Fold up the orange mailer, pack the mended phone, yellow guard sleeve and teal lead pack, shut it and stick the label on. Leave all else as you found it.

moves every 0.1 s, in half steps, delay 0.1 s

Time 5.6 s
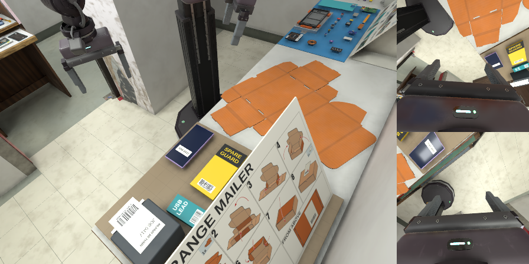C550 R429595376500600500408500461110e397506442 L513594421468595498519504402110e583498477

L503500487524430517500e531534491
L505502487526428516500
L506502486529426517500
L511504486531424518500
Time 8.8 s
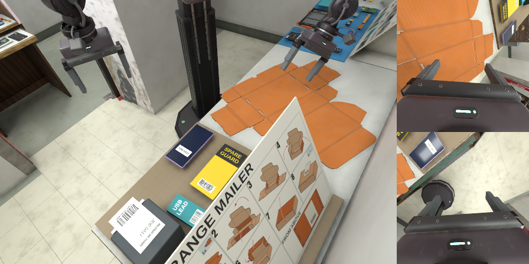C550 R429595376500600500408500461110e397506442 L567633413448581471420442483110e623557503

L518514514514476506500
L515510513511482504500
L512508510510486502500
L508506507508488503500
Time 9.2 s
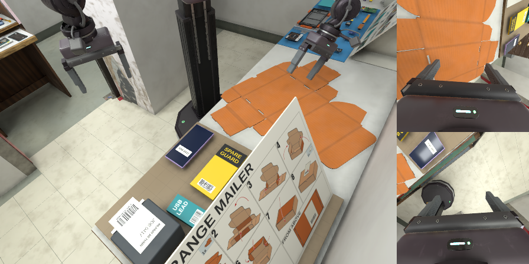C550 R429595376500600500408500461110e397506442 L571636416450582471427442463110e624558506

L506504504
L504502503500498500500
hold
hold
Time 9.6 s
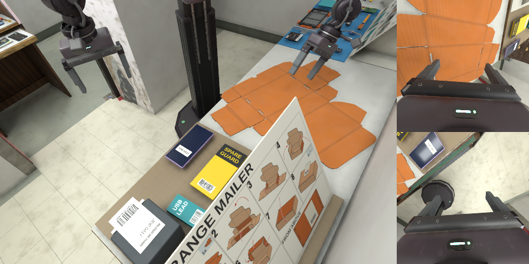C550 R429595376500600500408500461110e397506442 L572637416451582471429443459110e624559507

L499498503500500500500
hold
L501498502
R497500504
R494504505501502497500
R490508507499504494500
R487512511498506492500 L499498503
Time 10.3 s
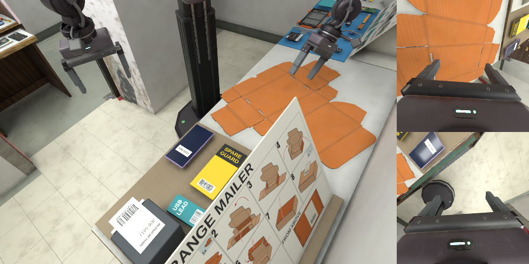C550 R429596377501600501408501462110e397507443 L572637416451582471429443459110e624559507

R486518512500506491500
R486524513502506490500
R491530518503506487500
R496538520503506483500
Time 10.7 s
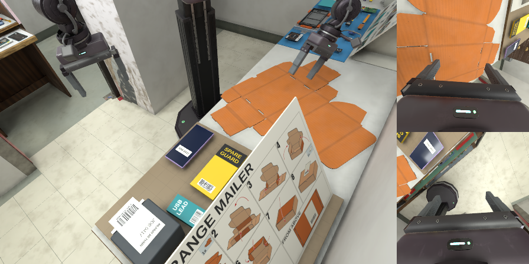C550 R426600379508600501406508466110e391512445 L572637416451582471429443459110e624559507

R504544522505506482500e468556507
R516550523504504480500e469564504
R530554525505502478500e472570503
R545556529506500477500e479576497
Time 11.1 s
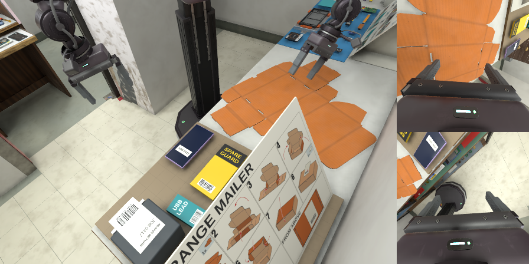C550 R427610383522598503407522470110e383524448 L572637416451582471429443459110e624559507

R564558531506496477500e483586493
R585558532506492475500e491592487
R602554535506486475500 Le500494496
R619544537506482475500e514598464
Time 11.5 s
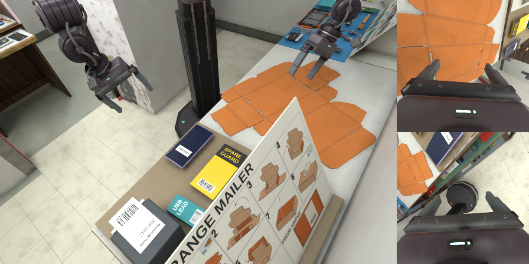C550 R441624388540591509414540469110e379542447 L571637416451582471429443459110e624559507

R634536541506478475500e527592460
R647524546503472474500e541586451
R653514554500468478500e553578445
R655504562497464479500e566568439
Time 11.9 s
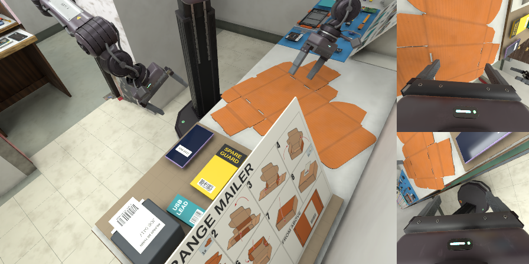C550 R474633398555580522432559455110e388566435 L572637416451582471429443459110e624558507

R652492568496460482500e576550433
R644484576493456486500e586536431
R632480582488454488500e593522432
R617480588485454492500e598508436
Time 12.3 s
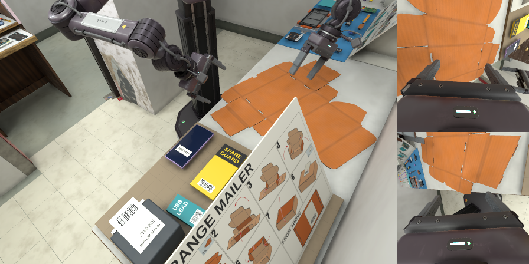C550 R508631414555575537458563434110e407574420 L572637416451582471429443459110e624558507

R600482589482454495500e601490439
R581486587479452497500e604474444
R561492584478452500500e602466454
R544498576475454503500e602460463
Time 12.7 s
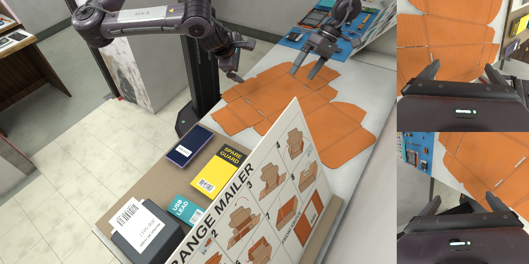C550 R527628431544579544484554418110e423571411 L572637416451582471429443459110e624558507

R528504566471458505500e598452472
R515510553470460508500e593446481
R504516540470462508500e586442489
R495518527471464510500e579444497
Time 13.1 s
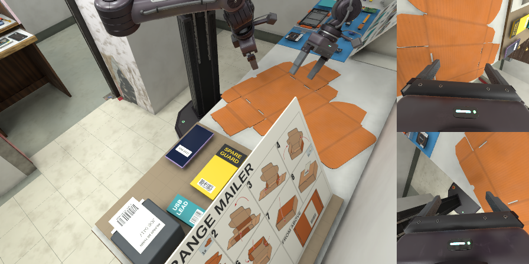C550 R535629445526589538513536407110e445561404 L572637416450582471429443459110e624558507

R490518516471468510500e572444502
R485518505471472510500e563444507
R481516498474476511500e554452509
R482514491476478510500e552456515
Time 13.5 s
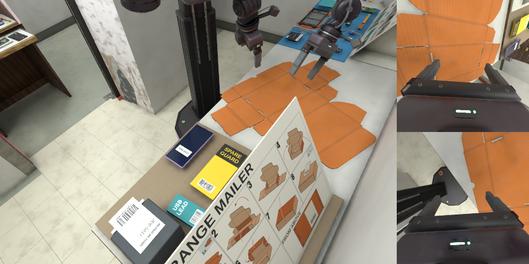C550 R534634449511597521534517408110e461548404 L572637416450582471429443459110e624558507

R483514488479482508500e540462514
R485510487483486506500e534468515
R486506489485488505500e526474512
R488504490488492504500e518482509
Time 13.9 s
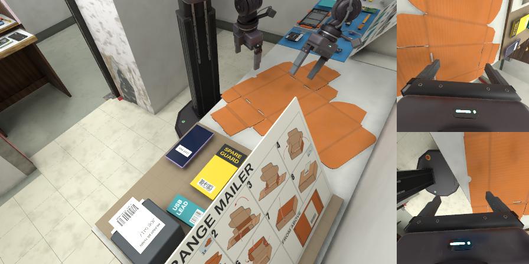C550 R530637447502600506547505412110e471539407 L572637416450582471429443459110e624558507

R492502493493494504500e512490505
Re509494505
hold
R496500502
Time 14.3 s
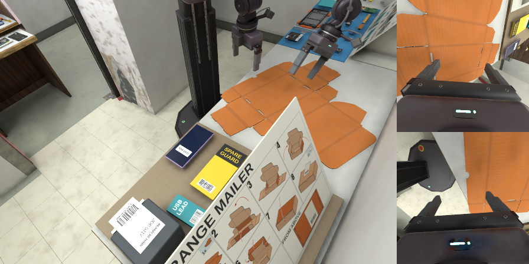C550 R529638445500600500551500414110e474536409 L572637416450582471429443459110e624558507

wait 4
R496498502
hold
R496498502
hold
hold
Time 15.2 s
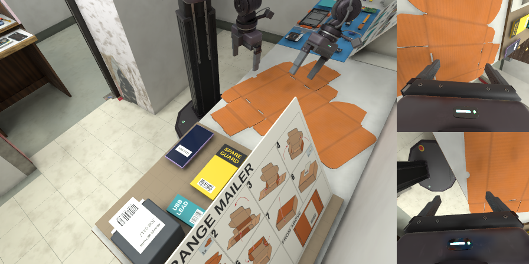C550 R529638445500600500551501414110e473536409 L572637416450582471429443459110e624558507

R498498501499500498460 L498498501500500500460
R498498501499500498460 L498498501500500500460
R496500502500500500460 L496498502500500500460
hold
hold
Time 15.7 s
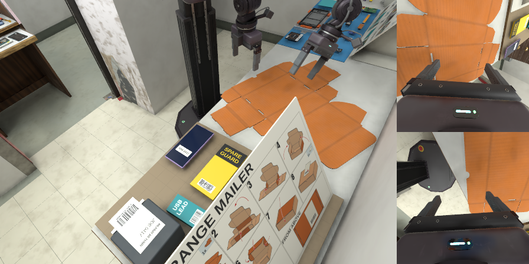C550 R529638445500600500551500414110e473536409 L572637416450582471429442459110e624558507

R498498501500500500460 L498498501500500500460
R498498501500500500460 L498498501500500500460
R498498501500500500460 L498498501500500500460
R498498501500500500460 L498498501500500500460
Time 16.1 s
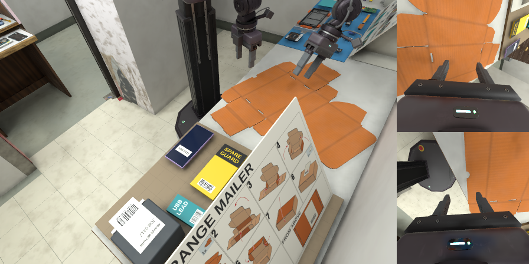C550 R529638445500600500551500414055e473536409 L572637416450582471430442459059e624558507

R498498501500500500460 L496498502500500500460
L496498502499500498470
R496500502
L498498501500500500500
